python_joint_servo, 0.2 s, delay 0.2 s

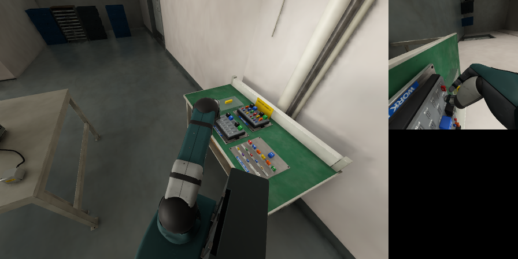R joints 84 61 76 -15 -52, 115 -758 883, -43 -51 -74, 70 -71 8, 3, tips 15 33 124, 16 58 125, 6 44 74. Torso joints 665. Base. Head -68 46. Camera -29 97 1618, 26 -64 -72, -93 -38 0
arm.servo_j([1.475, 1.072, 1.335, -0.259, -0.915])
arm.gripper.move(0.003)
arm.move_thumb(0.015, 0.033, 0.124)
arm.move_index(0.016, 0.058, 0.125)
arm.move_middle(0.006, 0.044, 0.074)
torso.move(0.665)
base.move(0.000, 0.000, 0.000)
head.move(-1.184, 0.804)

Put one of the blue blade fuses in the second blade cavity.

arm.servo_j([1.485, 0.878, 1.621, -0.308, -0.932])
arm.gripper.move(0.005)
arm.move_thumb(0.015, 0.032, 0.124)
arm.move_index(0.016, 0.061, 0.125)
arm.move_middle(0.006, 0.044, 0.073)
head.move(-1.182, 0.804)
